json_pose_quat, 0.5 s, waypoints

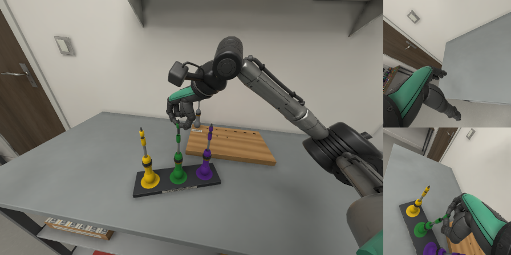R 472 -119 240, 4 4 -100, 90 42 6, 2, tips 18 34 106, 19 57 108, 7 45 63, -10 43 56, -22 41 51. L 507 329 287, 0 0 -100, -100 0 0, 96, tips 15 12 123, 21 -106 124, 4 -106 125, -13 -107 122, -28 -104 102. Base. Head -20 23. Camera 153 -32 436, 80 -32 -51, -35 -94 5
{"right": {"position": [0.472, -0.119, 0.240], "rotation": [0.007, 0.537, 0.843, 0.028], "gripper": 0.002, "thumb": [0.018, 0.034, 0.106], "index": [0.019, 0.057, 0.108], "middle": [0.007, 0.045, 0.063], "ring": [-0.010, 0.043, 0.056], "little": [-0.022, 0.041, 0.051]}, "left": {"position": [0.507, 0.329, 0.287], "rotation": [0.000, 0.707, -0.707, 0.000], "gripper": 0.096, "thumb": [0.015, 0.012, 0.123], "index": [0.021, -0.106, 0.124], "middle": [0.004, -0.106, 0.125], "ring": [-0.013, -0.107, 0.122], "little": [-0.028, -0.104, 0.102]}, "base": [0.000, 0.000, 0.000], "head": [-0.357, 0.401]}

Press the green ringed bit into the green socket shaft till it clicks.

{"right": {"position": [0.473, -0.119, 0.230], "rotation": [0.009, 0.536, 0.843, 0.033], "gripper": 0.000, "thumb": [0.018, 0.039, 0.104], "index": [0.020, 0.051, 0.105], "little": [-0.022, 0.042, 0.051]}, "head": [-0.345, 0.407]}
